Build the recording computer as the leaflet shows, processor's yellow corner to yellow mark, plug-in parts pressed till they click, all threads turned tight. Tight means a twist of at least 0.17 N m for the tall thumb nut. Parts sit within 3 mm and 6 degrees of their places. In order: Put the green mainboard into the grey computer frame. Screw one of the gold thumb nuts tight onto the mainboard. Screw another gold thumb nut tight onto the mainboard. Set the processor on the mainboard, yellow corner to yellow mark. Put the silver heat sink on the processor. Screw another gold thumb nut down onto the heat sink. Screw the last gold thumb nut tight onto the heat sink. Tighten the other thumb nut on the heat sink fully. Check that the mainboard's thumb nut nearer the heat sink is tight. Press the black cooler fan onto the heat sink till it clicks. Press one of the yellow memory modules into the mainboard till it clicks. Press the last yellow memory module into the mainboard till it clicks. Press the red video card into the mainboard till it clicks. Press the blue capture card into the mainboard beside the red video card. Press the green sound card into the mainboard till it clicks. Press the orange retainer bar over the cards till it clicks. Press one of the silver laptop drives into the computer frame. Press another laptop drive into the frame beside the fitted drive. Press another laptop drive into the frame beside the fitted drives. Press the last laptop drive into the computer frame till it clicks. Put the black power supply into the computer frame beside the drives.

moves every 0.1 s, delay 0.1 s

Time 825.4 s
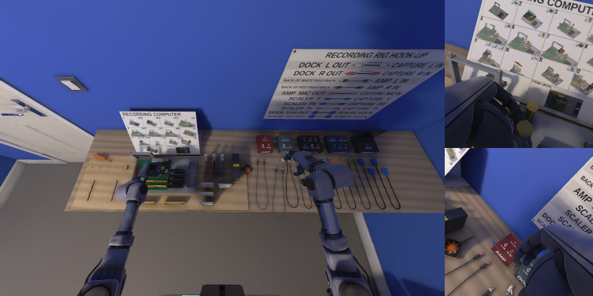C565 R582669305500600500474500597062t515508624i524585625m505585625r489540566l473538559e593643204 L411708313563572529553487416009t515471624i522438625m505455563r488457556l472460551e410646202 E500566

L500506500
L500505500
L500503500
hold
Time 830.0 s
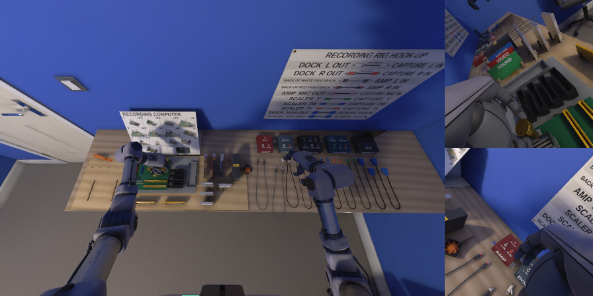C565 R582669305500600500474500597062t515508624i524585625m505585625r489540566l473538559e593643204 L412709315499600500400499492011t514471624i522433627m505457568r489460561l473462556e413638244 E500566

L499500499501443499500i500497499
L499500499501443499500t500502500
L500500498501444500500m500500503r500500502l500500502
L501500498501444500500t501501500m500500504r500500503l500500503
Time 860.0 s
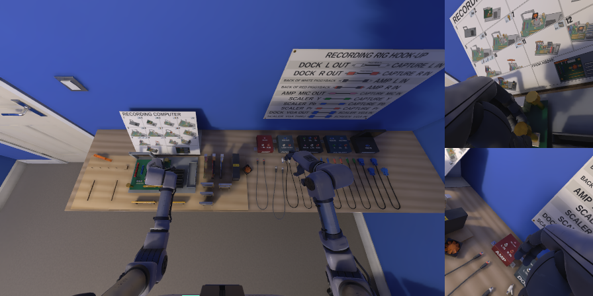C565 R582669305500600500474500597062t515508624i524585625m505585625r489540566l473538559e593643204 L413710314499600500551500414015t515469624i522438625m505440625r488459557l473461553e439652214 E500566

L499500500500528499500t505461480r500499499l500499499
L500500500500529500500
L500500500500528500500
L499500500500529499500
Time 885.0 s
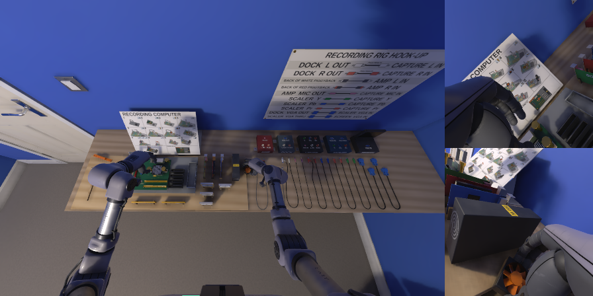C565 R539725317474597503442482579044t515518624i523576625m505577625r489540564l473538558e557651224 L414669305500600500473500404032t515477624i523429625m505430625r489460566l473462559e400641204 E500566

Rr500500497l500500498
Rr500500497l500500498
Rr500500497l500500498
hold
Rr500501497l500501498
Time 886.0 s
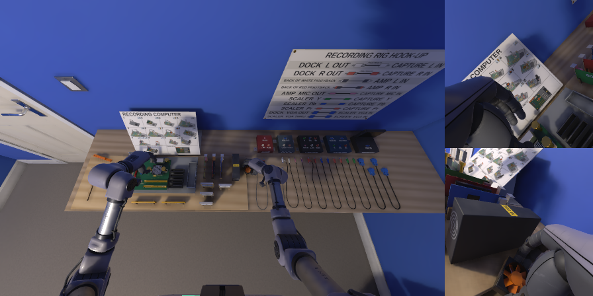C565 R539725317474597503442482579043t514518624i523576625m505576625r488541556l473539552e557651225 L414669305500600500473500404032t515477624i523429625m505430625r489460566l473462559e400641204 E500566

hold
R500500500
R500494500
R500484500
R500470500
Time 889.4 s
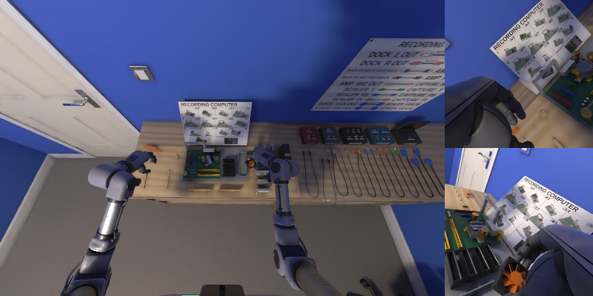C566 R540690311475597504442482579043t516518624i523576625m505576625r488543556l472540551e558649212 L415666299500600500474500403032t515477624i523429625m505430625r489460566l473462559e402638198 E500566

B483575500
L499500500 B484574501
Rt504545483m500478493 B484573500
B485570500
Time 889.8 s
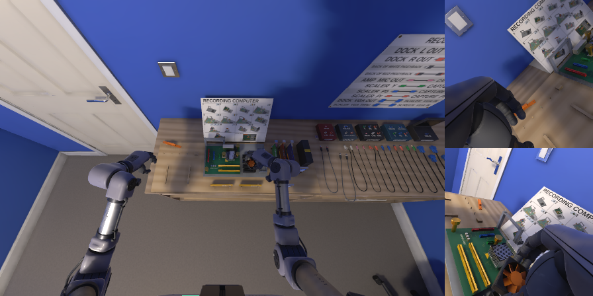C566 R534697319475597503442482579043t516518624i523576625m505576625r488543556l472540551e556656220 L409674306500600500474500403032t515477624i523429625m505430625r489460566l473462559e400646206 E500566

B485568500
B486564501
B486563501
B487560500
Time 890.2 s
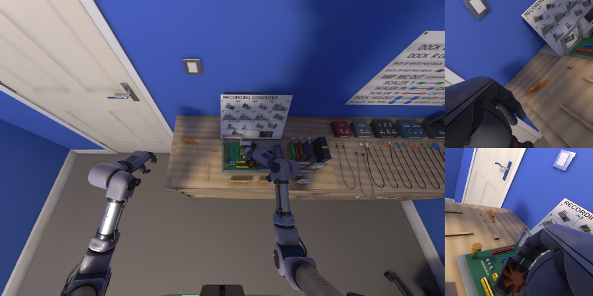C566 R537693313475597503441482579043t514518624i523576625m505577625r488543556l472540551e559652215 L412670300500600500474500403032t515477624i523429625m505430625r489460566l473462559e403642200 E500566

B488554500
B489549500
B490546501
B491539501
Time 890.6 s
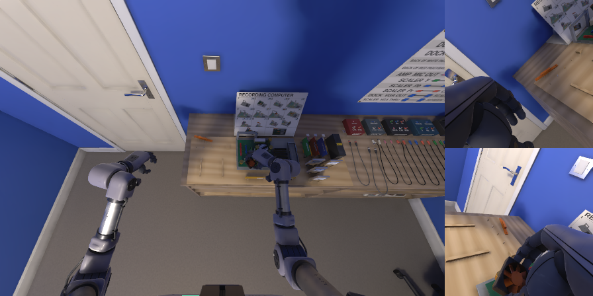C566 R536690314475597504442482579043t514518624i523576625m505577625r488543556l472540551e556649216 L411666303500600500473500404032t515477624i523429625m505430625r489460566l473462559e400638202 E500566

B493534500
B494529500
Rt507544482m500477492 B495524500
B496517500
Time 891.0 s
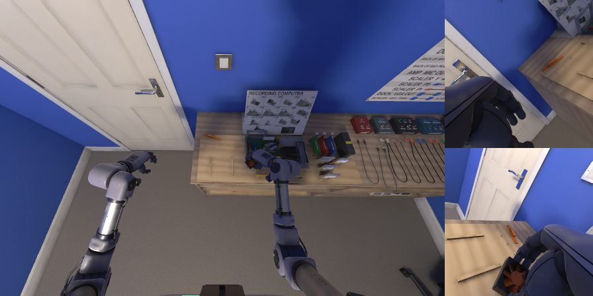C565 R537692315475597504444482581043t514518624i523576625m505577625r488543556l472540551e554651215 L412669306500600500472500404032t515477624i523429625m505430625r489460566l473462559e398641205 E500566

B498510500
hold
hold
hold
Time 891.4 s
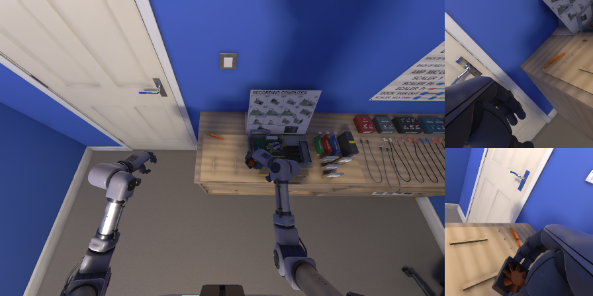C566 R539692315475597504442482579043t515518624i523576625m505576625r488543556l472540551e558651216 L414668303500600500474500403032t515477624i523429625m505430625r489460566l473462559e402640201 E500566

hold
hold
R507501506500503499500
R516502513499507498500
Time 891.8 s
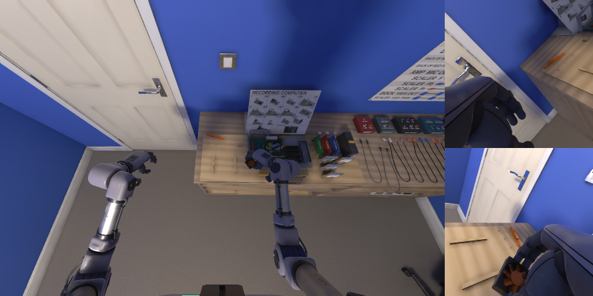C566 R539692315475597504442482579043t515518624i523576625m505576625r488543556l472540551e558651216 L414668303500600500474500403032t515477624i523429625m505430625r489460566l473462559e402640201 E500566

R527503521499511496500
R534504528499515495500
R540506532498517494500
R541506533498518494500
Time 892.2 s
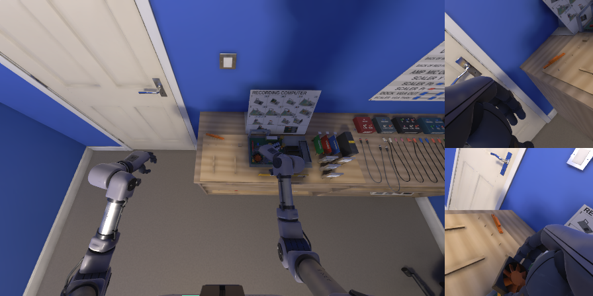C566 R552694325481598506456486589043t515518624i523576625m505576625r488543556l472540551e561650221 L414668303500600500474500403032t515477624i523429625m505430625r489460566l473462559e402640201 E500566

R543505534499519494500
R542505534499519494500
R542506534498518493500
R541506534498518493500
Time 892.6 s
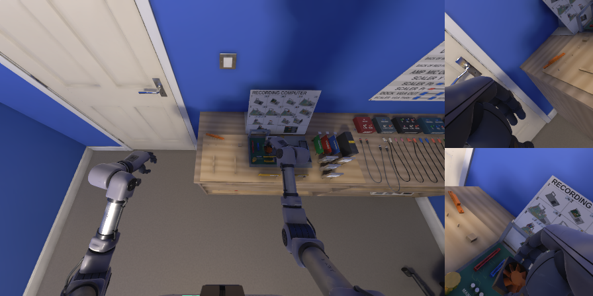C566 R567696337489599506477491597043t515518624i523576625m505576625r488543556l472540551e566647232 L414668303500600500474500403032t515477624i523429625m505430625r489460566l473462559e402640201 E500566

R536508530499516494500
R529511524499513495500
R518514514500508496500
R507514506500504498500
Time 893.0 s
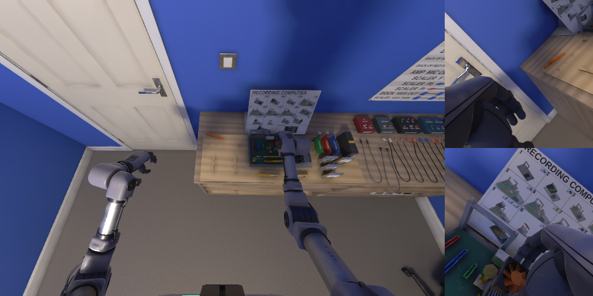C566 R584700351498600505500495600043t515518624i523576625m505576625r488543556l472540551e568641246 L414668303500600500474500403032t515477624i523429625m505430625r489460566l473462559e402640201 E500566

R501510501
hold
R500500500501500499500
hold
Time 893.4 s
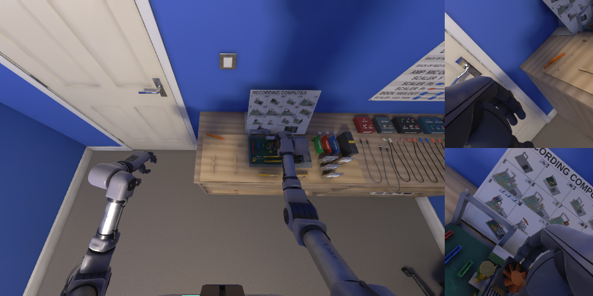C566 R585703352500600505502495600043t515518624i523576625m505576625r488543556l472540551e567639248 L414668303500600500474500403032t515477624i523429625m505430625r489460566l473462559e402640201 E500566

hold
R500500500
R500503500
R500505500500499500500
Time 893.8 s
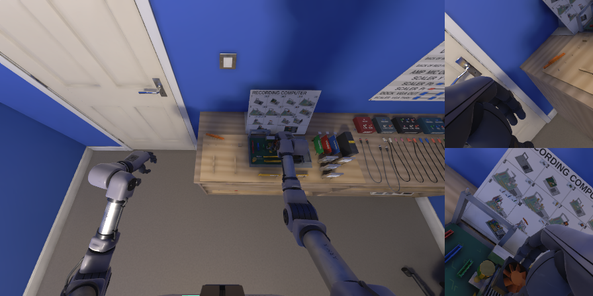C566 R585704351500600505502495600043t515518624i523576625m505576625r488543556l472540551e567639248 L414668303500600500474500403032t515477624i523429625m505430625r489460566l473462559e402640201 E500566

R500505500
R501505500500498500500
R501506499
R501506500500499500500
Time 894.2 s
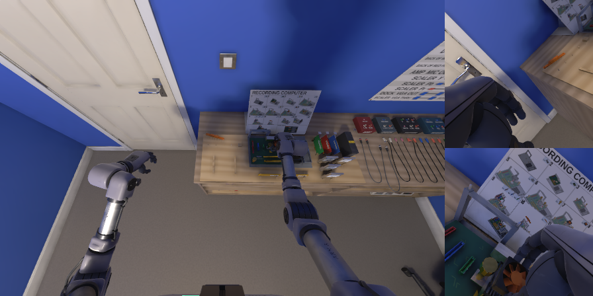C566 R585706351500600505500495600043t515518624i523576625m505576625r488543556l472540551e567639249 L414668303500600500474500403032t515477624i523429625m505430625r489460566l473462559e402640201 E500566

R500506500499499500500t505544483
R500506500
R500505500500499500500
R500505500
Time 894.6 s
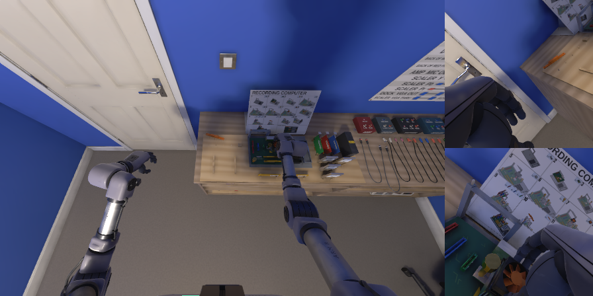C566 R585709351500600504498496600043t515518624i523576625m505576625r488543556l472540551e567638250 L414668303500600500474500403032t515477624i523429625m505430625r489460566l473462559e402640201 E500566

hold
R500501500
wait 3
R500503500500501500500
R499504499
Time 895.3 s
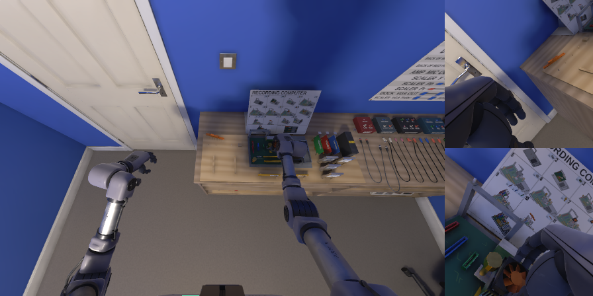C566 R585709351500600505498495600043t515518624i523576625m505576625r488543556l472540551e567638251 L414668303500600500474500403032t515477624i523429625m505430625r489460566l473462559e402640201 E500566

R499506499500501500500
R499509498
R499511497
R498512496
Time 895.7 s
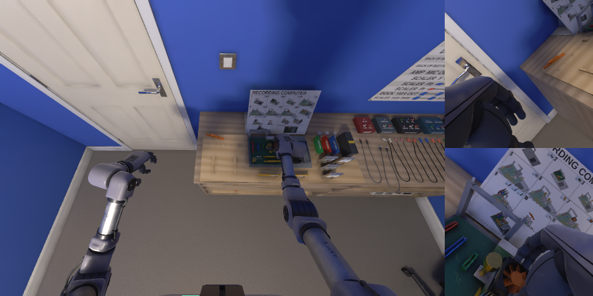C566 R585710351500600505499495600043t515517624i523575625m505575625r488543556l472540551e567638251 L414668303500600500474500403032t515477624i523429625m505430625r489460566l473462559e402640201 E500566

R498514495
R498516495
R497518494
R499501499500500500500
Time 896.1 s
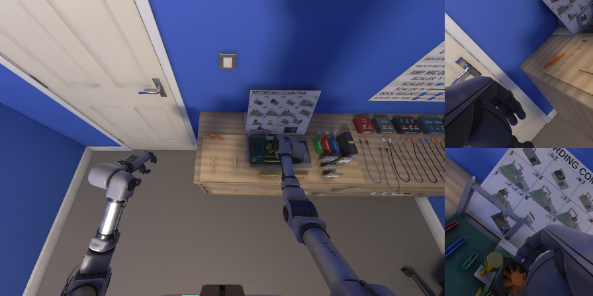C566 R585710352500600506499494600043t515516624i523574625m505575625r488543556l472540551e566638251 L415668303500600500474500403032t515477624i523429625m505430625r489460566l473462559e402640201 E500566

R500500498 L499500499
hold
hold
hold
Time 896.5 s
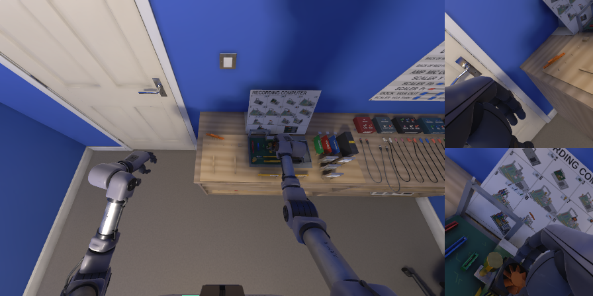C566 R585710351500600505499495600044t515516624i523575625m505575625r488543556l472540551e567638251 L414668303500600500474500403032t515477624i523429625m505430625r489460566l473462559e402640201 E500566

hold
R500501499499500500500
R500501500t503535490i499483496m500483495
Rt501512498i500494499m500494498
Rt500499500i500501500m500501500
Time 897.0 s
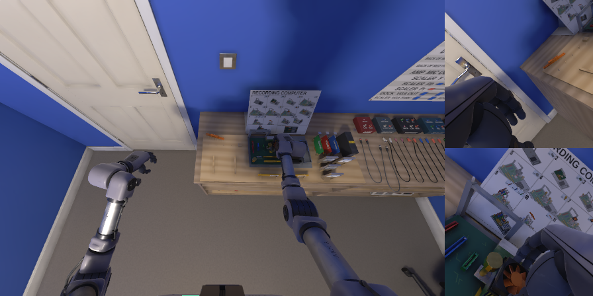C566 R585710351500600505499495600044t515516624i523575625m505575625r488543556l472540551e567638251 L414668303500600500474500403032t515477624i523429625m505430625r489460566l473462559e402640201 E500566

hold
Ri500501500m500501500
Rt500501500i500501500m500501500
Rt500498500i500503500m500503500
Rt500494500i501507500m500507500r500499503l500499502
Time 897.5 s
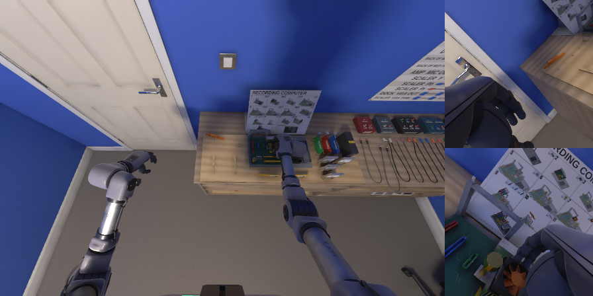C566 R585710351500600505499495600049t515514624i523578625m505578625r488543556l472540551e567638251 L414668303500600500474500403032t515477624i523429625m505430625r489460566l473462559e402640201 E500566

Rt500494500i501507500m500507500r500498506l501498505
Rt500497500i500504500m500504500r500497507l501498506
R500498500t500501500i500499500m500500501r500499505
R500490500m500499500r500500504l500500503
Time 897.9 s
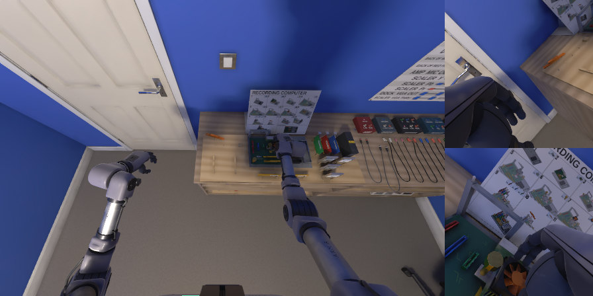C566 R585710351500600505499495600061t515509624i524584625m505584625r489540563l473538557e567638251 L414668303500600500474500403032t515477624i523429625m505430625r489460566l473462559e402640201 E500566

R501481498t500503500r500500503l500500502
R506476491t500506500i500496500m500496500
R511478483501500501500t500509500i499493500m500492500
R519489470t500511500i499490500m500490500l500500501
